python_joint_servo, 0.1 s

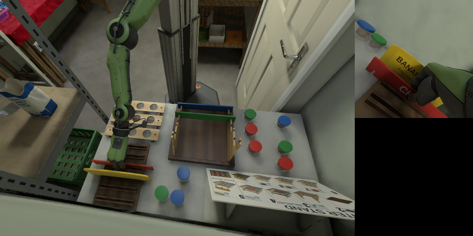R joints -21 59 49 -16 82, 254 -776 44, 2 -31 -95, 56 -79 27, 1, tips 15 38 124, 23 54 125, 5 54 125, -10 38 58. Torso joints 802. Base. Camera 592 -750 741, -38 35 -85, 74 67 -6
arm.servo_j([-0.368, 1.036, 0.856, -0.283, 1.430])
arm.gripper.move(0.001)
arm.move_thumb(0.015, 0.038, 0.124)
arm.move_index(0.023, 0.054, 0.125)
arm.move_middle(0.005, 0.054, 0.125)
arm.move_ring(-0.010, 0.038, 0.058)
torso.move(0.802)
base.move(0.000, 0.000, 0.000)

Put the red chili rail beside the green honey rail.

arm.servo_j([-0.380, 1.044, 0.868, -0.289, 1.443])
arm.gripper.move(0.000)
arm.move_thumb(0.017, 0.054, 0.118)
arm.move_index(0.022, 0.046, 0.122)
arm.move_middle(0.005, 0.046, 0.122)
